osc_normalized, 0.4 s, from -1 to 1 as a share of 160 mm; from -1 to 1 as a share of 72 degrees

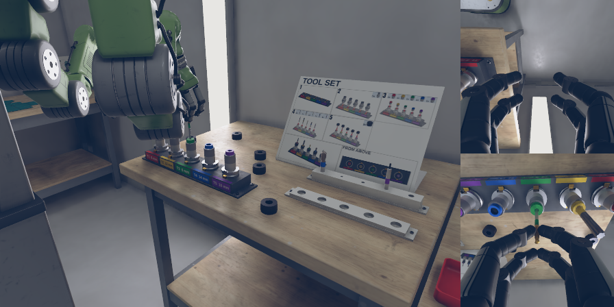R 431 101 187, 26 0 -97, 0 100 0, 1, tips 18 -8 146, 18 8 147, -18 6 145, -18 -6 145. L 360 457 160, 14 0 -99, 0 100 0, 42, tips 18 29 146, 18 -29 146, -18 -29 147, -18 29 147. Base. Camera -162 -595 425, 68 63 -38, 66 -75 -4

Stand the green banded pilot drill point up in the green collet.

[0.004, 0.001, -0.157, 0.000, 0.000, 0.000, 1.00, 0.000, 0.000, 0.000, 0.000, 0.000, 0.000, 0.000, 0.000, 0.000, 0.000, 0.000, 0.000, 0.000, 0.000, 0.000, 0.000, 0.000, 0.000, 0.33, 0.000, 0.000, 0.000, 0.000, 0.000, 0.000, 0.000, 0.000, 0.000, 0.000, 0.000, 0.000, 0.000, 0.000, 0.000]
